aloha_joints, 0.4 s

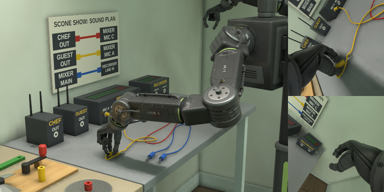R joints 139 77 -114 115 87 -65 31, 497 -316 359, 17 3 -98, 97 17 17, 25, tips 13 21 104, 20 58 105, 6 59 105, -8 34 55, -18 33 50. L joints 127 132 -133 109 77 -51 -32, 307 521 18, 2 9 -100, -97 23 0, 25, tips 13 -21 104, 20 -58 106, 5 -58 105, -9 -34 55, -18 -33 50. Torso joints 759. Base. Camera -657 1398 533, 66 -71 -25, -73 -68 -1
[2.222, 2.296, -2.329, 1.908, 1.351, -0.887, -0.566, 0.31, 0.013, -0.021, 0.104, 0.020, -0.058, 0.106, 0.005, -0.058, 0.105, -0.009, -0.034, 0.055, -0.018, -0.033, 0.050, 2.427, 1.341, -1.998, 2.009, 1.518, -1.138, 0.533, 0.31, 0.013, 0.021, 0.104, 0.020, 0.058, 0.105, 0.006, 0.059, 0.105, -0.008, 0.034, 0.055, -0.018, 0.033, 0.050, 0.759, 0.000, 0.000, 0.000]

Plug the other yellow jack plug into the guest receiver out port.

[2.221, 2.300, -2.336, 1.903, 1.350, -0.877, -0.574, 0.30, 0.013, -0.021, 0.104, 0.021, -0.058, 0.106, 0.005, -0.058, 0.105, -0.009, -0.034, 0.055, -0.018, -0.033, 0.049, 2.427, 1.341, -1.998, 2.009, 1.518, -1.138, 0.533, 0.32, 0.013, 0.021, 0.104, 0.020, 0.058, 0.105, 0.006, 0.058, 0.105, -0.009, 0.034, 0.055, -0.018, 0.033, 0.050, 0.759, 0.000, 0.000, 0.000]
